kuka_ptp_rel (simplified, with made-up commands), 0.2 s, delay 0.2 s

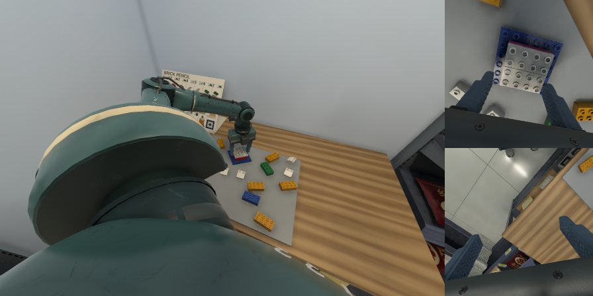R joints 112 35 -80 113 -63 103 -97, 347 -102 388, 0 0 -100, 0 100 0, 110. L joints 59 78 -80 91 83 -70 -90, 401 482 63, 0 1 -100, 97 -25 0, 70. Torso joints 501. Base. Head 60 43. Camera 71 72 574, 36 63 -69, 87 -50 0

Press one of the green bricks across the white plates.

R: PTP_REL {A1 -0.06, A2 0.04, A3 -0.03, A4 -0.06, A5 -0.05, A6 0.00, A7 -0.12}
L: PTP_REL {A1 -3.00, A2 7.08, A3 -1.33, A4 5.28, A5 1.11, A6 4.33, A7 5.98}
